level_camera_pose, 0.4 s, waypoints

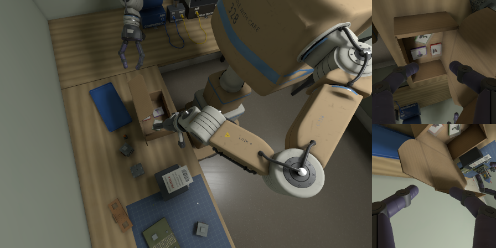R -173 586 483, -4 64 -77, 89 -33 -32, 44, tips 0 -31 146, 0 30 146. L -25 638 248, -39 87 31, -88 -27 -38, 44, tips 0 31 146, 0 -30 147. Base. Camera 828, 9 93 36, 100 -10 0
R457646371496564423589467468044t500500500i500500500 L494659312461587531412473462044t500500500i500500500 B500500500

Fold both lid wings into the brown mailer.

R453649372491580441598517508044 L488653297460587530412473462044t500501500
